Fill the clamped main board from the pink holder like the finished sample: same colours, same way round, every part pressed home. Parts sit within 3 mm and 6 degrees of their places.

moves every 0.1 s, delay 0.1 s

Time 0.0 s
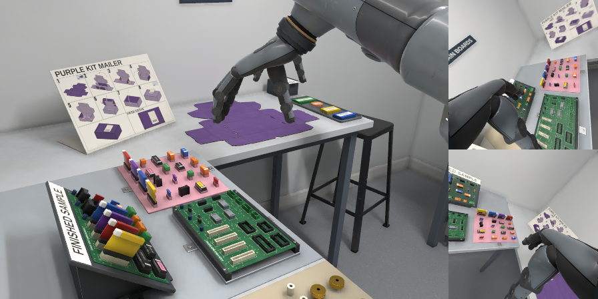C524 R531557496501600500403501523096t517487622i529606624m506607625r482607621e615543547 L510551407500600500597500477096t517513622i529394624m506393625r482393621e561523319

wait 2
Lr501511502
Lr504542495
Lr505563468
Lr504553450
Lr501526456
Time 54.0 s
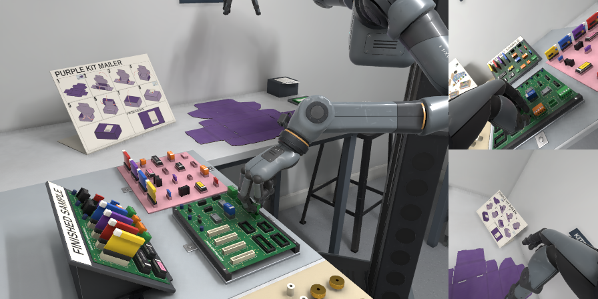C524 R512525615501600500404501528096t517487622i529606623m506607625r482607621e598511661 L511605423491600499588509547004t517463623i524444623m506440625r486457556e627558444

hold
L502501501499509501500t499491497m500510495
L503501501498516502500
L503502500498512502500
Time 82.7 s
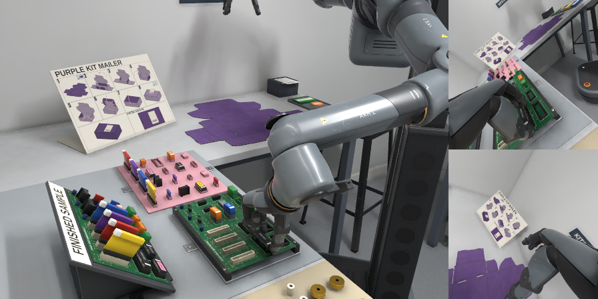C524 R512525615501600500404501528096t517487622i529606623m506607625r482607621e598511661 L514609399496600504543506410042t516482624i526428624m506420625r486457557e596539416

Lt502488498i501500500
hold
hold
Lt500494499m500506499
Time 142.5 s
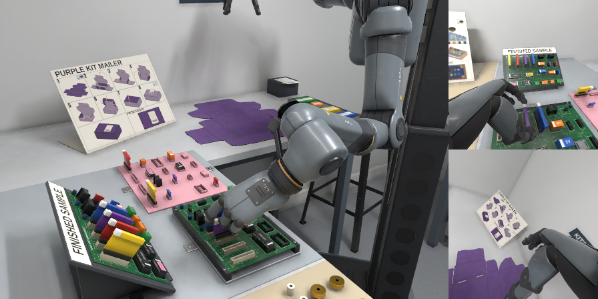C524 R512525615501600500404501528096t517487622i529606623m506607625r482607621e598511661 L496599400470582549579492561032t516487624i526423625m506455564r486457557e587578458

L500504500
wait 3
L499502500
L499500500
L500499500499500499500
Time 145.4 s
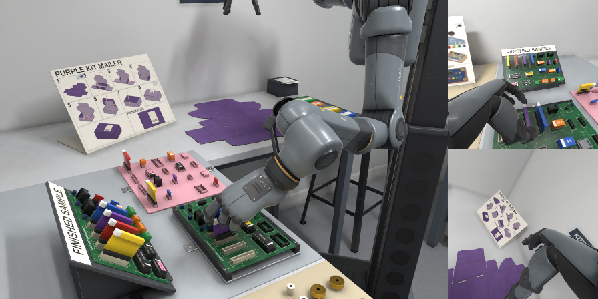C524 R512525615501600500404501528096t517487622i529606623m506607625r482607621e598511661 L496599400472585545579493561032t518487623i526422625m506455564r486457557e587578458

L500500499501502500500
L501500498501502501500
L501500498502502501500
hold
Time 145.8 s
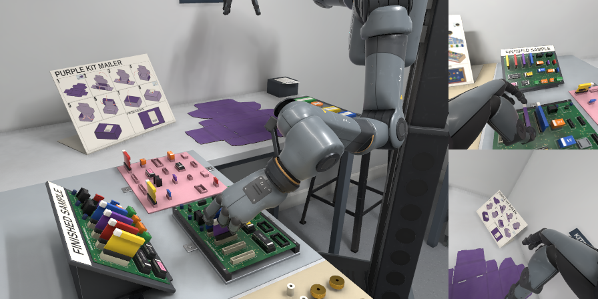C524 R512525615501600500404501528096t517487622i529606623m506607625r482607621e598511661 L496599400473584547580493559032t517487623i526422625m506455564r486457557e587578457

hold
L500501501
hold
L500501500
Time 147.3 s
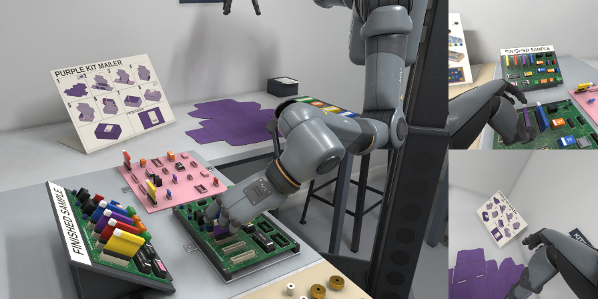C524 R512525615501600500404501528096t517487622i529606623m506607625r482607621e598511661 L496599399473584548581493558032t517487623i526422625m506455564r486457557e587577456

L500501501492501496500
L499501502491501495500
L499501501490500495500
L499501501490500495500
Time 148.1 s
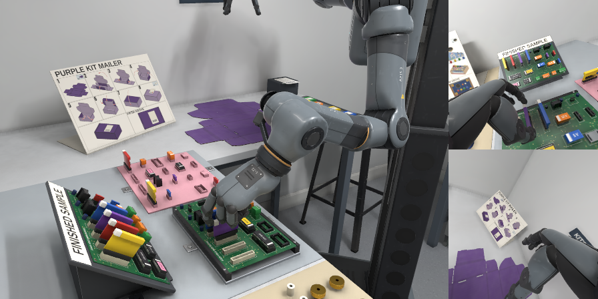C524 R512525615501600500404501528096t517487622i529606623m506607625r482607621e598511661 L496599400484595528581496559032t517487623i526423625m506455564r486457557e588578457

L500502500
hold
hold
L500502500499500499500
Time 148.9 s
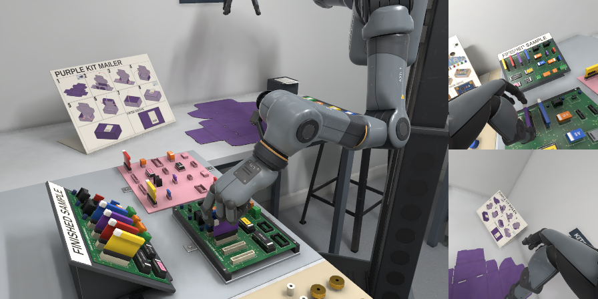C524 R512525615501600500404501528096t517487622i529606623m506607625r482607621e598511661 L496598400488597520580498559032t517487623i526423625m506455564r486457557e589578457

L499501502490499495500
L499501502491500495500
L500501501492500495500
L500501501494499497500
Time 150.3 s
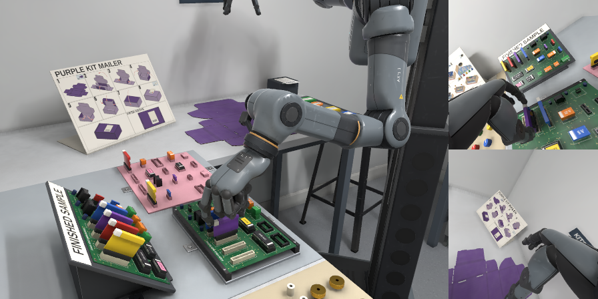C524 R512525615501600500404501528096t517487622i529606623m506607625r482607621e598511661 L496599400496600503579501561030t515486623i526423625m506455564r486457557e589578459

L500508499
L500509499
hold
hold
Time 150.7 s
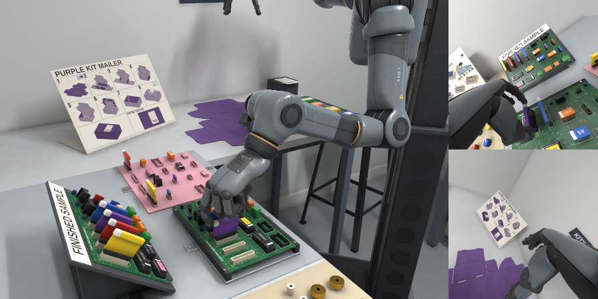C524 R512525615501600500404501528096t517487622i529606623m506607625r482607621e598511661 L496599400496600503579501561030t515485623i526423625m506455564r486457557e589578459

L500508500t506470494
hold
hold
L500508500500500499500t505467492i497532490
L500508500500498499500i497533490
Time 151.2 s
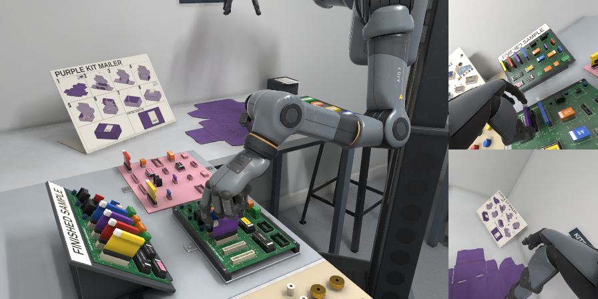C524 R512525615501600500404501528096t517487622i529606623m506607625r482607621e598511661 L496599400496600503579501561030t516486623i526423625m506455564r486457557e589578459

L500509501
L500510501t506466492
L501511500500499500500
L501511499
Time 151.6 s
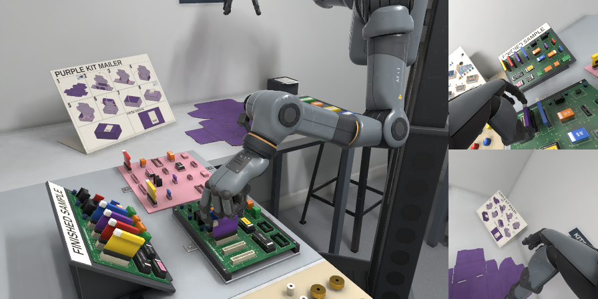C524 R512525615501600500404501528096t517487622i529606623m506607625r482607621e598511661 L495599401496600503578501563030t515485623i526423625m506455564r486457557e589579459

L501510499
L500510499
hold
Lt508466491
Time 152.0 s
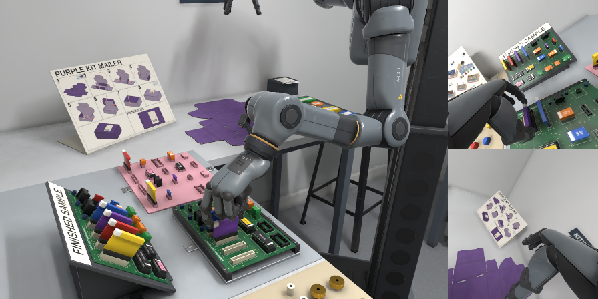C524 R512525615501600500404501528096t517487622i529606623m506607625r482607621e598511661 L496600401495600502577502563030t514486623i526423625m506455564r486457557e589579460

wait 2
L500511499
hold
L500512499501500498500
hold
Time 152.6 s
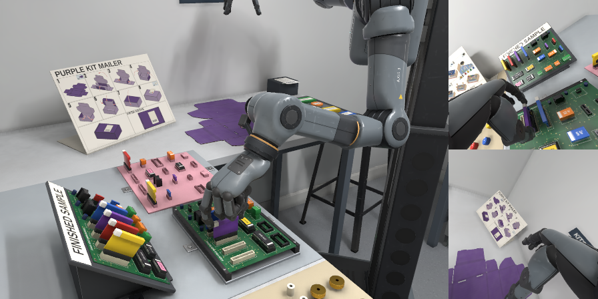C524 R512525615501600500404501528096t517487622i529606623m506607625r482607621e598511661 L496600401495600502578502563030t515486623i526423625m506455564r486457557e589579460

Lt504466492
hold
L500508499
L500506499
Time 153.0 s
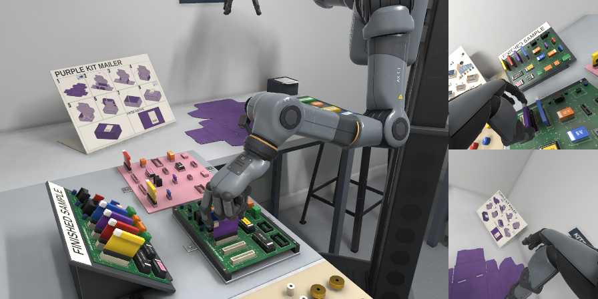C524 R512525615501600500404501528096t517487622i529606623m506607625r482607621e598511661 L496600401496600502578502563030t514486623i526423625m506455564r486457557e589579460

L500504499
L500502499
L500501499
hold
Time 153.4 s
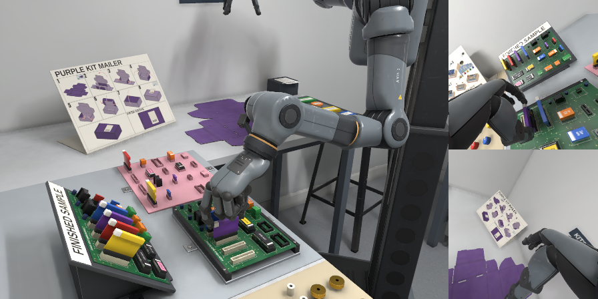C524 R512525615501600500404501528096t517487622i529606623m506607625r482607621e598511661 L496600401496600503577501563030t514486623i526423625m506455564r486457557e589579460

hold
Lt503482498i499517497
Lt500499500i500500501
Lt500501500i500499500
L500501500t500501500i500499500
Lt500501500i500499500
Lt500502500i500498500
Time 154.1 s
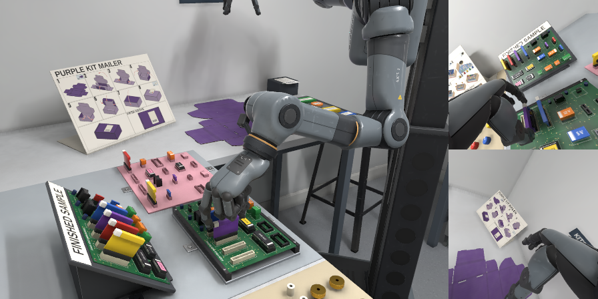C524 R512525615501600500404501528096t517487622i529606623m506607625r482607621e598511661 L496600401497600503578500563034t514488623i526421625m506455564r486457557e589579460

Lt502507500i501493500m500501504r500501504
Lt503505500m500500506r500501505
Lt502502500i500497500m500500506r500501505
Lt501499500i500501500m500500506r500501505
Lm500500505r500501505
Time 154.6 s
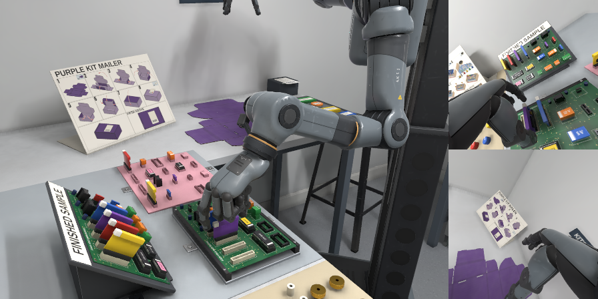C524 R512525615501600500404501528096t517487622i529606623m506607625r482607621e598511661 L496600401497600503578500563042t516493623i527414625m506456569r487458561e589579460

Lt501499500m500501504r500501504
L500496500
L500487500
L498483502m500500501
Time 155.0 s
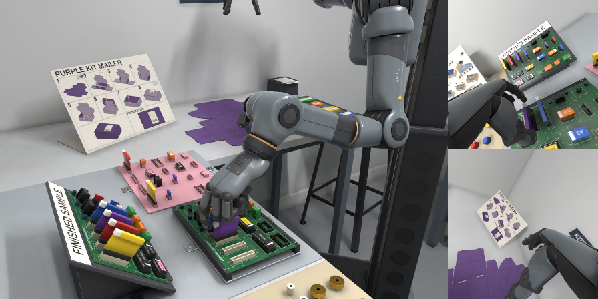C524 R512525615501600500404501528096t517487622i529606623m506607625r482607621e598511661 L496599401497600503578500563039t517492623i527416625m506456574r487460566e589579460

L496485504
L495491506
L496497505
L498500503
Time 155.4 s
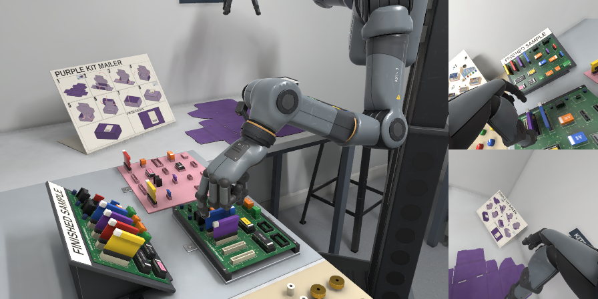C524 R512525615501600500404501528096t517487622i529606623m506607625r482607621e598511661 L494593402497600503578500563039t517492623i527416625m506456575r487460566e587578458

L499502501
hold
hold
hold
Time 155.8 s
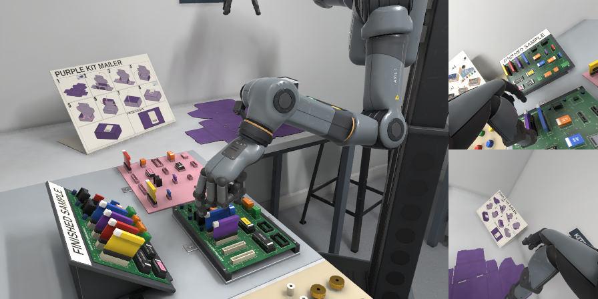C524 R512525615501600500404501528096t517487622i529606623m506607625r482607621e598511661 L494594403497600503578500563039t517492623i527416625m506456575r487460566e587578459

hold
Li500499500
Lt500505501i501493501m500499511
Lt500513501i501488501m500487533
Lt500518499i502482499m500458546
Lt500516498i502485498m500445538
Lm500450517
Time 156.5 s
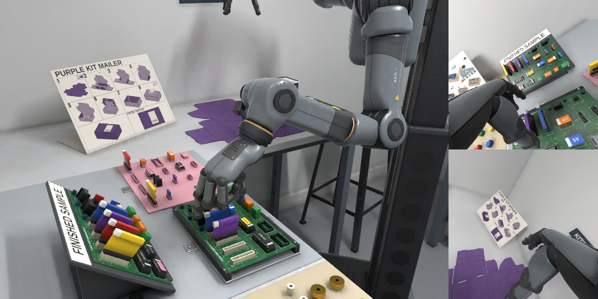C524 R512525615501600500404501528096t517487622i529606623m506607625r482607621e598511661 L494594403497600503578500563063t517504624i528403626m506445608r487460566e587578459

Lm500472503
Lm500488499
Li500499500
hold
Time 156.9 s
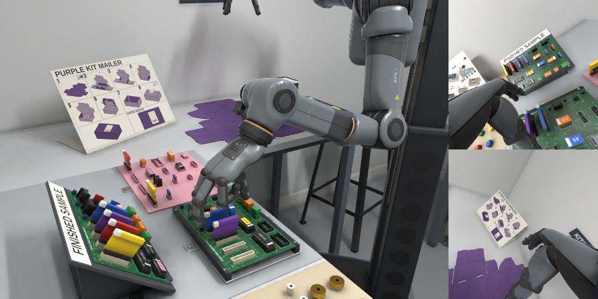C524 R512525615501600500404501528096t517487622i529606623m506607625r482607621e598511661 L494594403497600503578500563096t517513622i529394623m506395625r487460566e587578459

hold
L495495507t500491502i499508502m500503500
L488490516500501501500t500485502i499512502m500508500
L478489528499502501500t500483501i499511501m500512500
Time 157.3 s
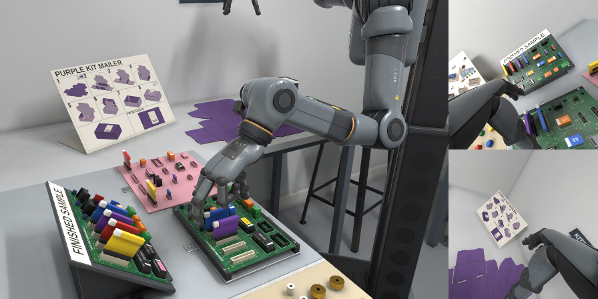C524 R512525615501600500404501528096t517487622i529606623m506607625r482607621e598511661 L493593404497600503578500563096t517511622i529395624m506394625r487460566e586579459

L470491538499502501500t500488500i499510500m500511500
L466492544499502501500t500490500i499509500m500512500
L465494545499503501500t500488500i499510500m500512500
L464496546498503501500t500485500i499510500m500512500
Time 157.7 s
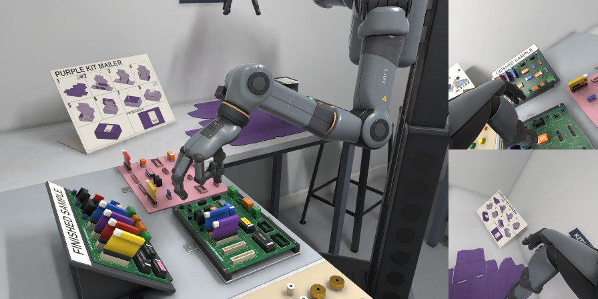C524 R512525615501600500404501528096t517487622i529606623m506607625r482607621e598511661 L481589418495600502579502561068t517494624i527410625m506408625r487460566e579579463

L464497546498503501500t500487500i499509500m500512500
L465497546499503501500t500490500i499510500m500512500
L465498546499503501500t500492500i499512500m500512500
L465499546499502501500t500491500i499514500m500513500
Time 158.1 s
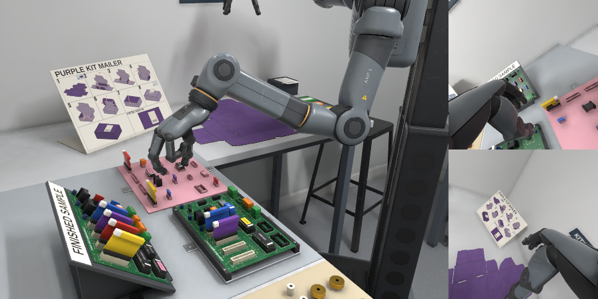C524 R512525615501600500404501528096t517487622i529606623m506607625r482607621e598511661 L466588438494600500582504557039t517478624i526422625m506423625r487460566e568579469

L464499546499502501500t500497500i499508500m500506500
L464499546499503502500t501492498i500506498m500505498r500500499
L465500546499503502500t500500499i500505500m500503500r500500501
L465501547499503502500t500500499i500503500m500501500e474488510
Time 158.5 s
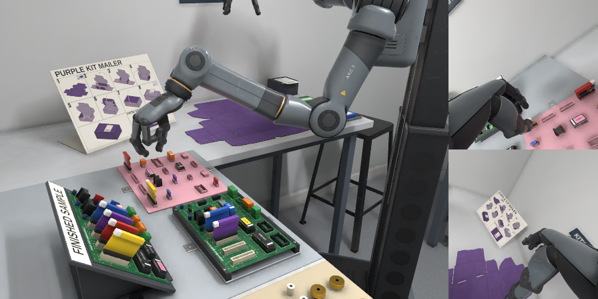C524 R512525615501600500404501528096t517487622i529606623m506607625r482607621e598511661 L452588455494600499583506555021t517472624i525434625m506434625r487460566e557576476

L465501546499503501500t501490497i499507498m500505498r500500499e474486508
L467502543499503501500t500501501i500501500m500502500r500500501e474485508
L469503540500503502500t500500501m500502500r500500501e476485511
L478504529t500500501i500501500m500501500r500500501e483489510
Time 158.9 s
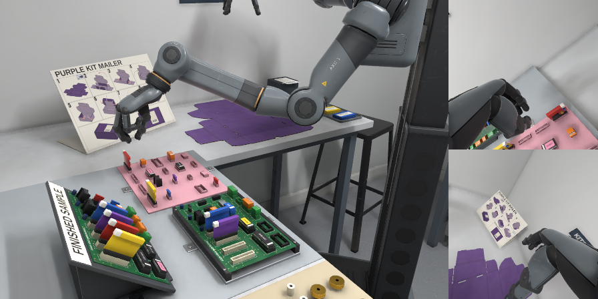C524 R512525615501600500404501528096t517487622i529606623m506607625r482607621e598511661 L437588474492600498585508552010t518466622i525440624m506438623r487460566e545570481

L487504519500501501500t501484495i499509497m500508497r500500497
L494504509t500499500i500501499m500501500r500500499
L498504503t499504501i500496501m500498501
L499503500t499509503m500496502
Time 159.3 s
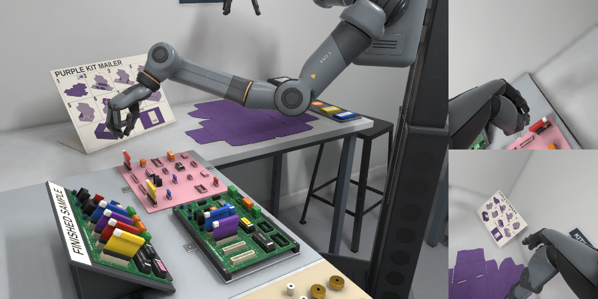C524 R512526615501600500404501528096t517487622i529606623m506607625r482607621e598511661 L428590486491600497586509550001t518460621i524444623m506442622r487460566e540566484

L500503500r500500501
hold
hold
hold
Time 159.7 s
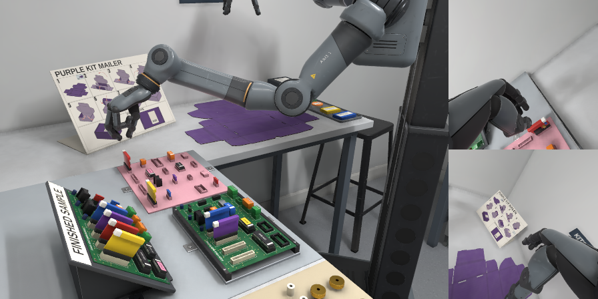C524 R512525615501600500404501528096t517487622i529606623m506607625r482607621e598511661 L427591486491600498586509550013t517468624i525438625m506439624r487460566e540567484

L501508500
L501516500
L501520501
L501520501500500501500
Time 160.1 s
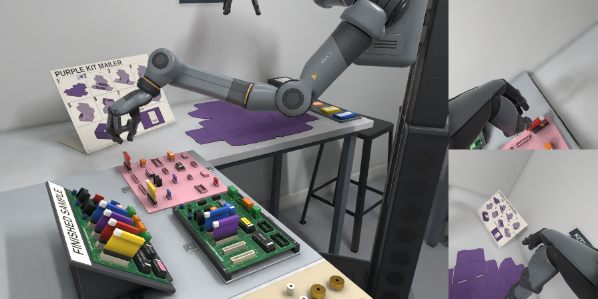C524 R512525615501600500404501528096t517487622i529606623m506607625r482607621e598511661 L428595486491600498586509550013t517468624i525438625m506439624r487460567e541567484

L501519500
L500517500
L500512500
L500507500
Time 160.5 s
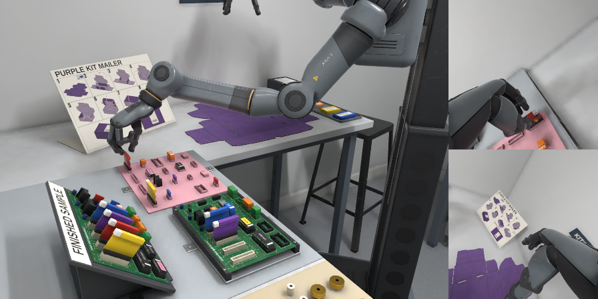C524 R512525615501600500404501528096t517487622i529606623m506607625r482607621e598511661 L428603486490599498586510550013t517468624i525438625m506439624r487460567e542568484

L500504500
hold
L500500500
hold
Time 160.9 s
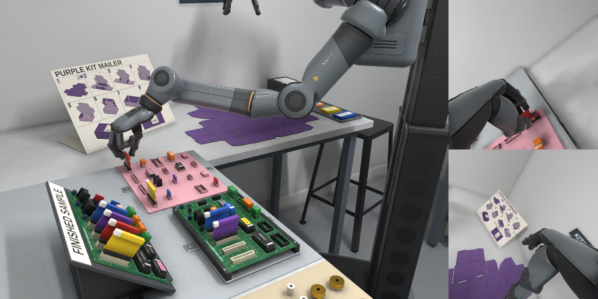C524 R512525615501600500404501528096t517487622i529606623m506607625r482607621e598511661 L428605486490599498586510550013t517468624i525438625m506439624r487460567e542568484

hold
Lt500494500i500505500m500504500
hold
Lt500494500i499505500m500505500
Lt500499500i499506500m500505500
Lt501496498i500502499m500501499
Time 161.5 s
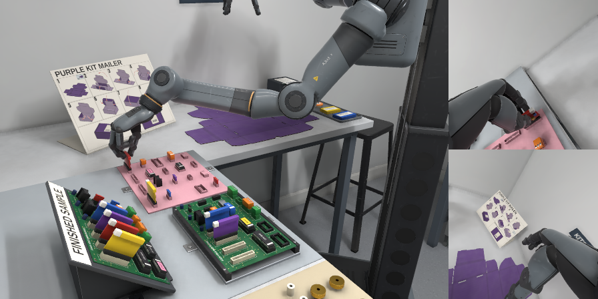C524 R512525615501600500404501528096t517487622i529606623m506607625r482607621e598511661 L428605486490599498586510550006t517464624i524442625m506442625r487460567e542568484

Lt501490497i500504498m500502498r500500498
Lt502484494i500504497m500503497r500500497
Li500506498m500505498
L500495500t502487496r500500497
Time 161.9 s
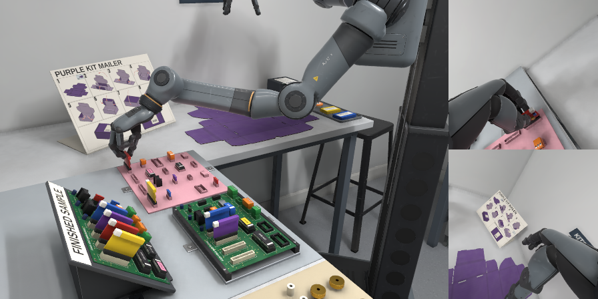C524 R512525615501600500404501528096t517487622i529606623m506607625r482607621e598511661 L428605486490599498586510550003t517462623i524442625m506442624r487460565e542568484

L500487500t501489497i499508498m500506498r500500497
L504475495500498500500i499508497
L510466487500494500500t501488496r500500497
L518465476501489499500
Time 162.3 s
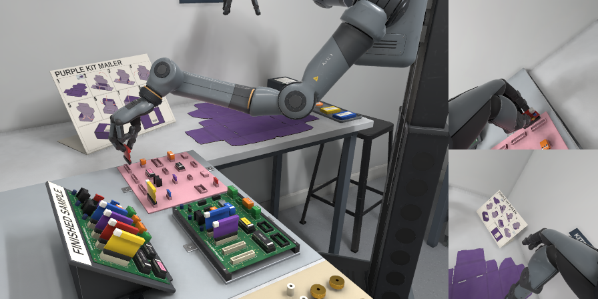C524 R512525615501600500404501528096t517487622i529606623m506607625r482607621e598511661 L429598485490599498585510552003t516463624i524443625m506443624r487460561e542568484

L527469464501483499500
L534477455500478499500r500499497
L537483451500476499500
L537488449500476499500
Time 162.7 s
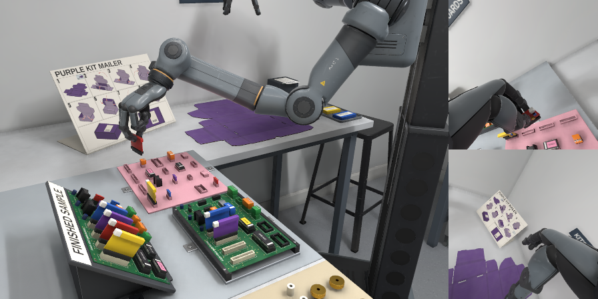C524 R512525615501600500404501528096t517487622i529606623m506607625r482607621e598511661 L441586469491600496569509572003t516463624i524443625m506443624r487459558e546571482

L537491449500476499500e512506488
L538493449500475499500t502488496r500498499e511505487
L539495448500475499500
L538497449500475499500
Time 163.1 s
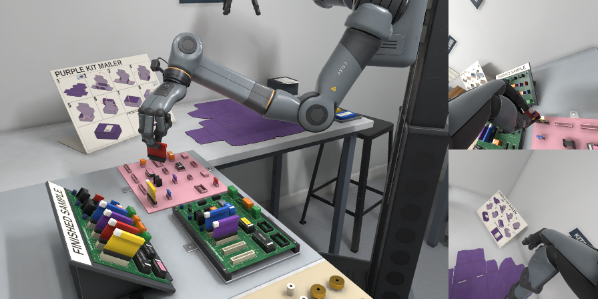C524 R512525615501600500404501528096t517487622i529606623m506607625r482607621e598511661 L457582448493600495540508591003t516463624i524443625m506443624r486458557e552574477

L539498448500475498500
L538500449500475499500
L538502449499475499500
L538503449499475499500
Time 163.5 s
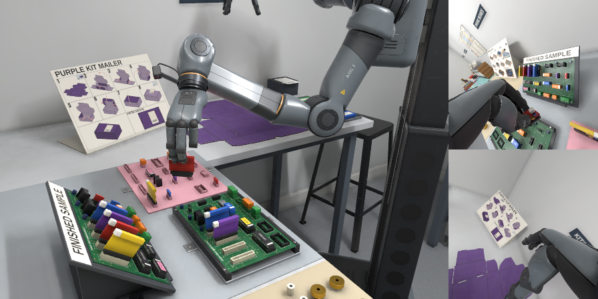C524 R512525615501600500404501528096t517487622i529606623m506607625r482607621e598511661 L474581426496600494505507600003t517463624i524443625m506443624r486457556e556575473

L538504449500476499500e500499495
L538507449500476500500e494498505
L537511451500476500500e494497501
L531519459499480499500
